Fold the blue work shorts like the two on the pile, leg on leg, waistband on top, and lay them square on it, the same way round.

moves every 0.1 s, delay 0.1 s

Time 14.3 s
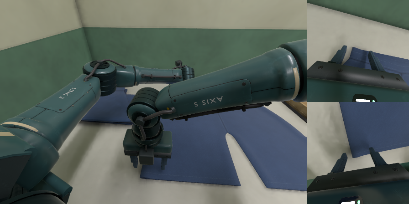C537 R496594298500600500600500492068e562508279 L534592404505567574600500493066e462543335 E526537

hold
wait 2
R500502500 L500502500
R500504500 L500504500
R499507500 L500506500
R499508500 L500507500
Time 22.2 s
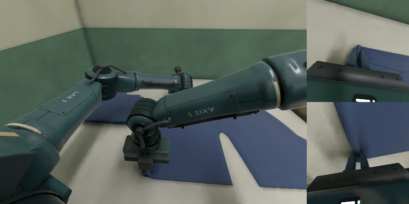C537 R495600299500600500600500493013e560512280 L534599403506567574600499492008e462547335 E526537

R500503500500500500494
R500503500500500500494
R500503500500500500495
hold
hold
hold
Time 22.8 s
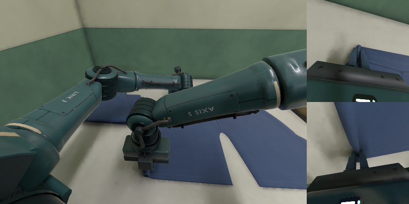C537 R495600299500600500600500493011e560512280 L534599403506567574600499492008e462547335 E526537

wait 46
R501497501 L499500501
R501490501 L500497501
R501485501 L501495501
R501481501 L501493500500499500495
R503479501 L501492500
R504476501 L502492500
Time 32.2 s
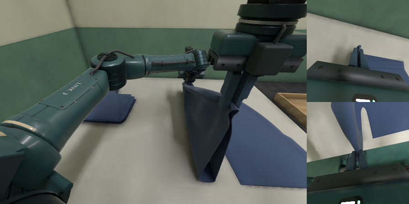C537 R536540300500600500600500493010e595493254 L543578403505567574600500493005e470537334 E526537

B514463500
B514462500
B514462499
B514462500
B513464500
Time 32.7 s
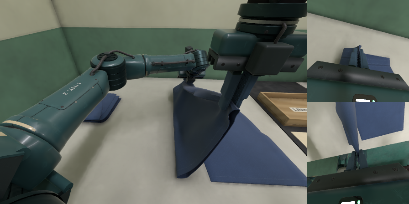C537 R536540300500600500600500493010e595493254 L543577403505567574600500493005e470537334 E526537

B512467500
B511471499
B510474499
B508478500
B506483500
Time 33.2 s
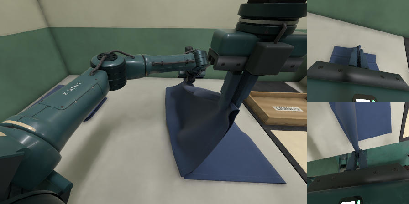C537 R535540300500600500600500493010e595493254 L543578403505567574600500493005e470537334 E526537

B504489500
B503495500
hold
hold
hold
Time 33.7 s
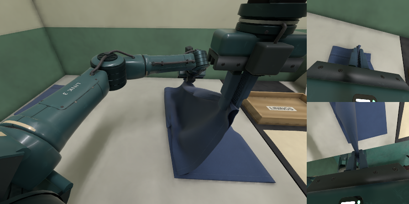C537 R535540300500600500600500493010e595493254 L543578403505567574600500493005e470537334 E526537

hold
hold
hold
hold
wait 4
R504502500500500501500 L501501500500501501500
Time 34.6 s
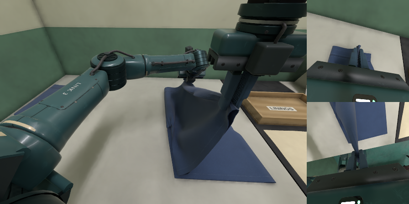C537 R535540300500600500600500493010e595493254 L543578403505567574600500493005e470537334 E526537

R507505499500500503500 L501501500500501502500
R511507499500500505500 L502502500501501503500
R512507499501500505500 L503503500501501504500
R513508499501500506500 L503503501501502504500
R514510498500500506500 L502503501501502504500
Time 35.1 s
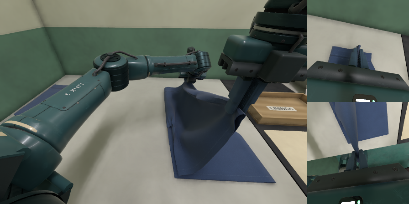C537 R540543299493600501599507493010e600497252 L544579403503567574600505491005e472537333 E526537

R515512498500500507500 L502504501501502505500
R515513498500500507500 L503504500501502505500
R516514498501500508500 L503504501501502506500
R517515498501500508500 L504504501501503506500
R517517498501500509500 L504505501501503506500
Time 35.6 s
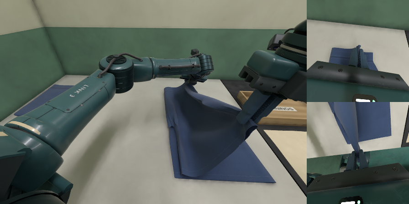C537 R548549299480598502598520493010e611505246 L546581403500566576598514488005e476538332 E526537

R516517499500500509500e518518484 L503504501502503506500
R516518498500500509500 L503505501502503506500
R517519498501500509500 L503505501502503507500
R516521498501500509500 L503505501501503507500
R515521498501500510500 L504505500501503507500
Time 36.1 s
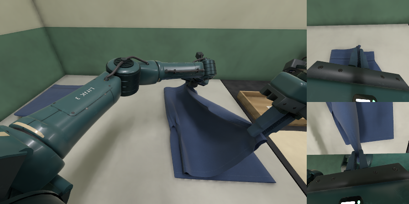C537 R557559298464593503593536494010e621516238 L547583404497563577595525483005e480539330 E526537

R514521498500500510500 L503506501501503507500
R514521498500500509500 L503506501502503507500
R513522499501500509500 L503506501502503507500
R512523499501500509500 L503506501501503506500
R512523499501500509500 L503505501501502506500
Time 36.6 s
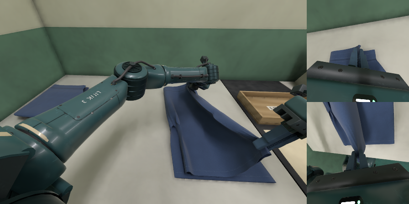C537 R564570297449586504585552494010e627528230 L549586404494561579590537479005e485541328 E526537

R511522499500500509500e505515488 L502505501501502507500
R509521499500501509500e504514489 L502505501502503507500
R508521498500500508500e503513491 L502506501502503506500
R507521499501500508500 L502505501501503505500
R507520499501500508500 L502505501501502505500
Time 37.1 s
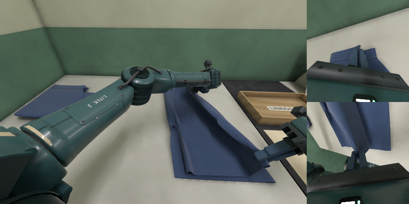C537 R569581297436576504576564495010e630536224 L550589404491558581585547476005e489543326 E526537

R506519499500500507500 L501504501501502505500
R504517499500500506500 L501505500501502505500
R503516499500500506500 L501504501501502505500
R503515499501500505500 L501504501501502504500
R503513499501500505500e500514496 L501503501501502503500
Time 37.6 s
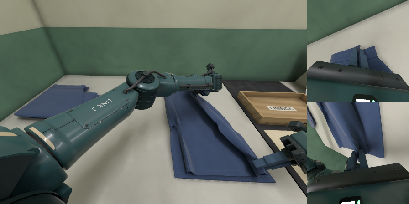C537 R571591297427568505568574495010e630543222 L551591404488556582580555474005e492545324 E526537

R502510500500500504500e499518498 L500502501501501503500
hold
R500502500
R500500500
hold
R500499499
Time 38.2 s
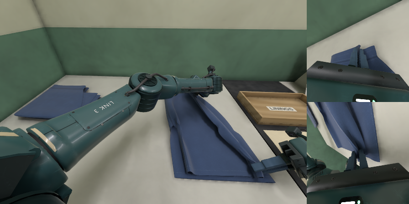C537 R572594297424565505564576496010e630549221 L551593405488555583578557474005e493547323 E526537

R498494500500500499500 L499497501
R496489500500500498500 L498494501500500499500
R494484501500500497500 L496492500499500498500
R492481501500500496500 L495491500
R491478502500500496500 L495490500499499498500
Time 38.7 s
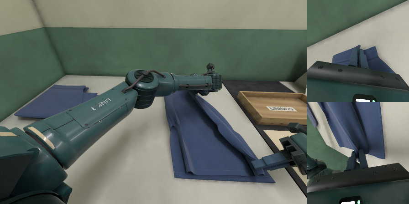C537 R570589297426567505567574495010e630548221 L550590405488555582579556474005e491545325 E526537

R489476501499500495500 L494489500
R487473502499500495500 L493487500500499498500
R484472502500500495500 L491487500499499497500
R482471502500500495500 L490487500499498497500
R480470502500500494500e496479514 L489486501499498497500
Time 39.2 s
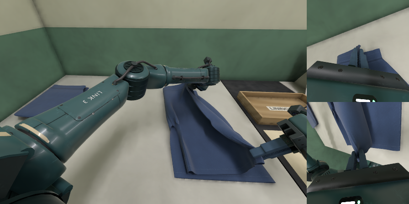C537 R564576297432573505573568495010e630542224 L546584405489557582582552474005e485541328 E526537

R478470503499500494500 L489486500499499497500
R476470503499500494500 L487486501499499497500
R474470503500500494500 L486486500499499497500e483486506
R472470503500500493500 L485487500499498497500
R470472503500500493500 L483487500499498497500
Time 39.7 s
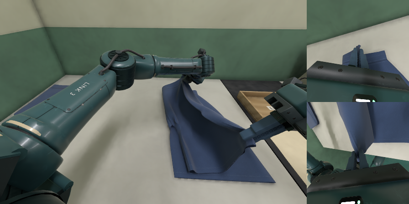C537 R551560299441581504580559494010e626531234 L540576405490559580585547476005e477535331 E526537

R469473504500500494500 L483488501499498497500
R469475504500500494500e480472524 L482488501499499497500
R468476503499500494500e477470523 L483489501499499497500
R467478503499500494500 L482490501499499497500
R467480503500500494500 L483491501499498497500
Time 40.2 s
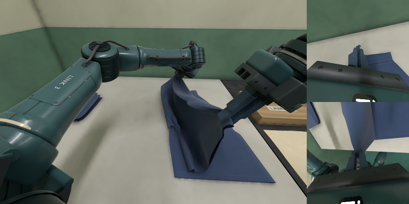C537 R535547300451587503587549494010e617517247 L531570405491560579588542477005e467530334 E526537

R468482503500500494500 L483491501499498497500
R470484503500500495500 L484493500499499497500
R471486503500500495500 L484494500499499497500
R473488503500500495500 L485495500
R476490502500500496500e475483511 L487496501500499498500
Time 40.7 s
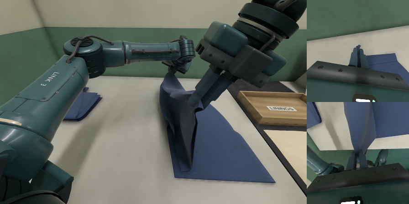C537 R519539301460592503592540493010e603506257 L522566406493562578590537479005e457528335 E526537

R478492502500500497500e477485508 L488497501500499498500
R481494502500500497500 L490497500499498498500
R485495502500500497500 L492497500499499498500
R491497501
L498499500
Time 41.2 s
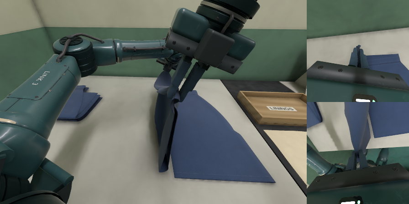C537 R509535302466594502594534493010e591499262 L517564406493563577592534480005e451527335 E526537

hold
L500500500
hold
hold
hold
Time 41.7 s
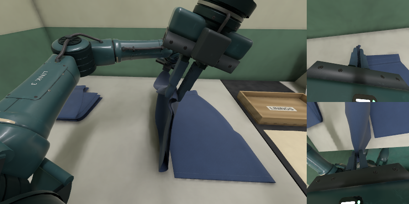C537 R508535302466594502594534493010e590498262 L517564406493563577592534480005e450527335 E526537

hold
hold
hold
hold
hold
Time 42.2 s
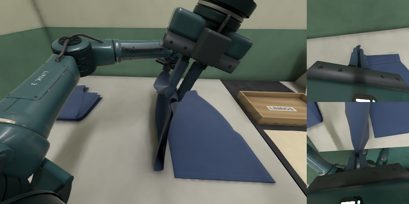C537 R508535302466594502594534493010e590499262 L517564406493563577592534480005e450527335 E526537

hold
hold
hold
hold
hold
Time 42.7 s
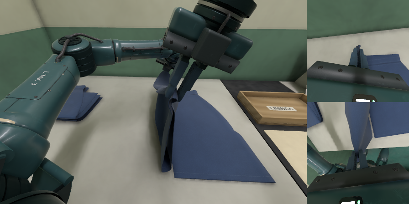C537 R508535302466594502594534493010e590499262 L517564406493563577592534480005e450527335 E526537

hold
hold
hold
hold
R501500500
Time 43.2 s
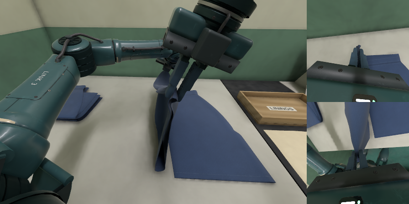C537 R508535302466594502594534493010e590499262 L517564406493563577592534480005e450527335 E526537

R504502499 L502501500
R508504498500500501500 L504502500
R512505498500500502500 L507503500501500501500
R514506498500500502500 L508503500
R516507497500500502500 L508504500501501502500
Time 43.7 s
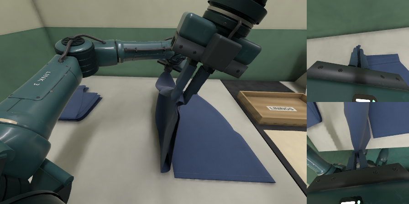C537 R512537302464593502593536493010e593500261 L519565406493562578591535480005e452528335 E526537

R516508497500500502500 L508504500
R517508497500500502500 L509505499500501501500
R517508497500500502500 L509504500500500501500
R516507497500500502500 L509504500
R515506497 L508504500501501501500
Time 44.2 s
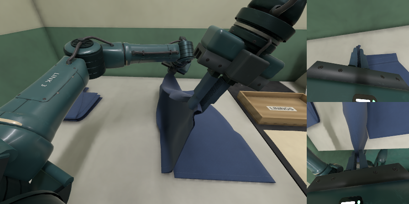C537 R521541300461592503592539494010e602505257 L523567406492562578590537479005e457529335 E526537

R513506498500500501500e511504491 L506503500501501501500
R510505498500500501500 L505502500
R506503499 L504501500
L501501500
hold
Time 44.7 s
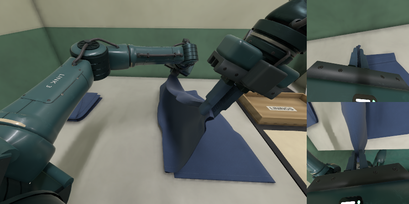C537 R526544300459591503591541493010e607508254 L526569406492561579590539479005e460530335 E526537

hold
hold
hold
hold
hold
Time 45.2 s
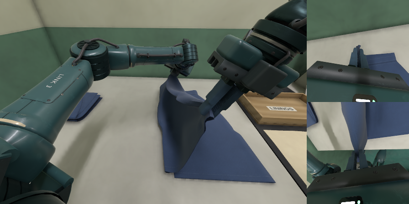C537 R526544300459591503591541493010e607508254 L526569405492561579590539479005e460530335 E526537

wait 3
R504502499500500501500 L502501500500500501500
R509504499500500502500 L505502500
R513507499500500503500 L507503499500501502500
R514508498500500503500 L508504499
R515509498500500504500 L508505500501501502500
R517511498501500504500 L509506500
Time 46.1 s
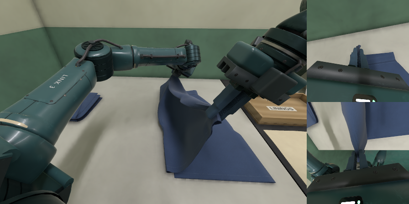C537 R530546299456590503589544494010e612512251 L528570405491561579589541478005e463530334 E526537

R519513498500500504500 L510506499501501502500
R520514497500500504500 L510506499501501502500
R521516497500500505500 L511507499501502502500
R522517497501500505500 L512508500501502502500
R522519497500500505500e514517480 L512509500501501502500
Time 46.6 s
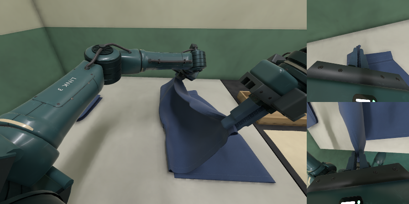C537 R540553298449586504586551494010e620521243 L533573405491560580587544477005e468532334 E526537

R522520497500500505500 L512509499501501503500
R522522497500500505500 L512509499
R522522497500500505500 L512509500500502503500
R522523497500500506500 L511511500501502503500
R521524498501500506500 L511511499501501503500
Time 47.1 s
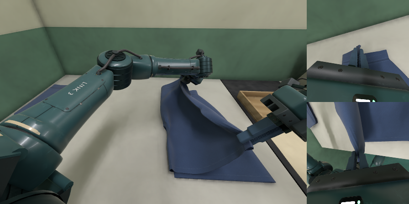C537 R552563297441580504580559494010e627531233 L539578405490558580584548476005e476535332 E526537

R520525497501500505500 L511511499501501502500
R519525497500500505500 L511510499501502502500
R518524498500500505500 L509511500501502503500
R517524498500500505500e503511487 L509511500
R515523498500500505500e502510489 L509511499500501502500
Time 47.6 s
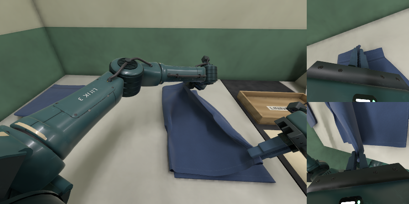C537 R562576296433574505574567495010e630540225 L545584404489557582581552475005e482540329 E526537

R514523498500501505500e502509489 L508510499501501502500
R512521498500500504500 L506509500501501503500
R511519498500500504500 L506508500
R509518498500500503500 L505508501501501502500
R508517498501500503500 L505507500
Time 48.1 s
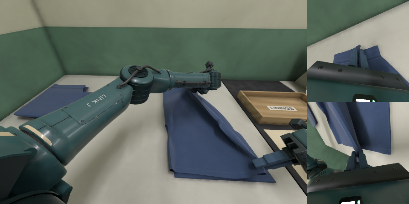C537 R569587295427568505568573495010e630545220 L549589404488556582579555474005e489543326 E526537

R507514498500500503500 L504506500501501501500
R506511499500500502500 L503505500500501501500
R503506499500500501500
L500501501
hold
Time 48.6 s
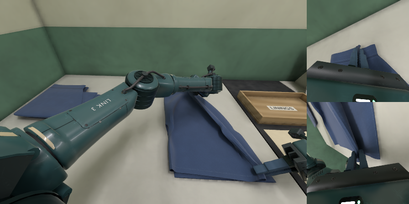C537 R572594294424565505564576496010e630548218 L551592403488555583578557473005e491546325 E526537

R500500500
R500500500500500500509 L500500501500500501510
L499499501500500500504
R500499500500500500510 L499499501500500500508
R500497500500500500507 L499498500
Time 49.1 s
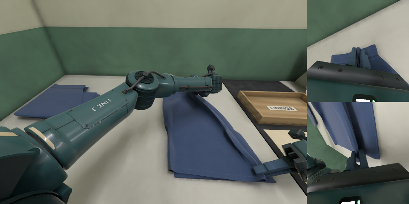C537 R572594294424564505564576496016e630548218 L550592404488555583578557473009e491546324 E526537

R499497500500500500506 L499498500500500500516
R499497500 L498498501
R499498501500500500512 L498499501500500500509
R499497501 L498499500
R499498500500500500509 L498498500500500500509e497494501
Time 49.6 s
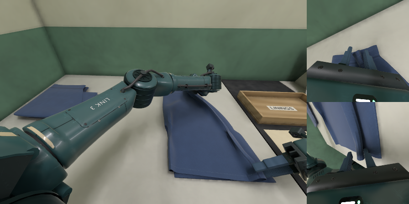C537 R572592295424564505564576496035e630548218 L549591404488555583578557473035e490545325 E526537

R499497500 L498498501
L498498501
R503498500 L501499499
R508496499 L506496496
R512495499 L510495493
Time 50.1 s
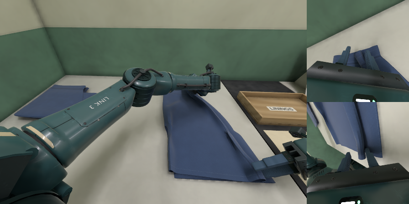C537 R572592294424564505564576496044e630548218 L549591404488555583578557473044e490544326 E526537

R513496499 L511495492
R513496499e500506496 L511495493
R512496499e500508495 L510495493
R513497499e500507496 L511495492
R512495500500500500503e500505497 L510495493500500500503
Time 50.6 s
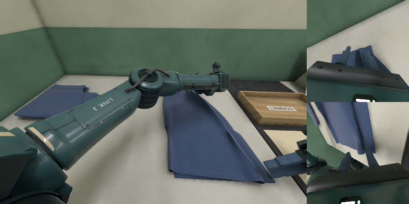C537 R579589294424564506564576496044e631549216 L554588400488555583578557473044e494543323 E526537

R510492500e500503497 L508492490
R508489500500500500504e500499499 L504486486
R505485499e500497500 L502483483
R504484500 L501482482500500500503
R505485500 L501483482
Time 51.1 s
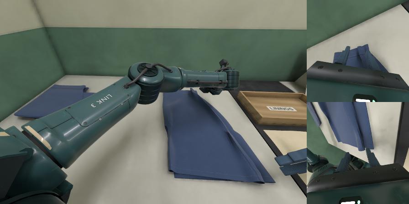C537 R583584294424564506564576496048e631550215 L558582394488555583578557473050e494540323 E526537

R505484500 L501482482
R503488500 L500487487
R502494500500500500503
L500500499
R500500500 L500501500
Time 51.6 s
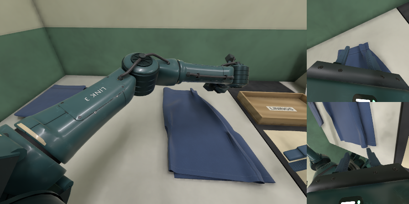C537 R585578294424564506564576496051e631548215 L558575387488555583578557473050e492534324 E526537

hold
hold
R499501501
R498502505499500496500
R496504509499500492500
R494505513499500488500
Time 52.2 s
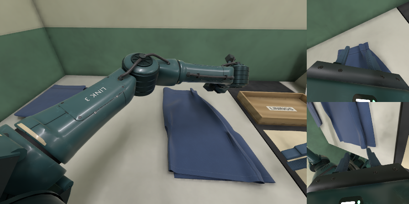C537 R584579295426567505567574495051e631548216 L558575387488555583578557473050e492535324 E526537

R492507515499500486500
R492508518499500484500
R491508519499500483500
R491508520499500482500e493489529
R491508520499500482500e492486530
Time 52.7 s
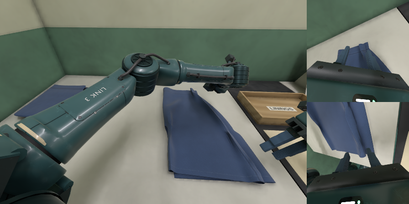C537 R580583303447584504584554494051e629545228 L558575387488555583578557473050e492535324 E526537

R491508521499500482500
R492508521499500482500
R492507521499500482500
R492506520499500482500
R492506519499499483500
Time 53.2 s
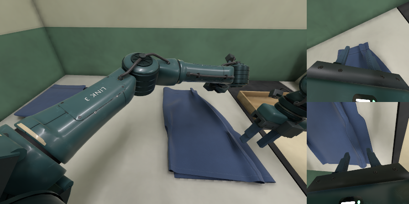C537 R575586314476597501597524493051e623539244 L558575387488555583578557473050e492534324 E526537

R493505517500500485500
R494504514500500487500
R496504511499500490500
R497507508499500494500
R498511504
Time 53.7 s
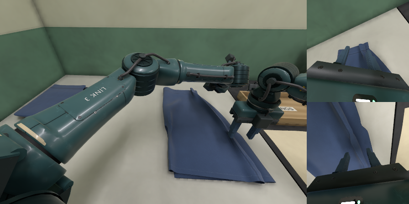C537 R572589322499600500600501493051e614535258 L558575387488555583578557473050e492534324 E526537

R499515502
R499517502
R499516502
R499513502
R499507501
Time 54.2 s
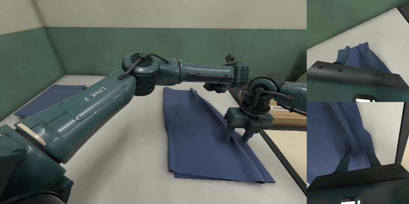C537 R572597323500600500600500493051e612538260 L558575387488555583578557473050e492534324 E526537

hold
hold
R500500500
R500500500500500500489
R501500500
R501500500500500500484
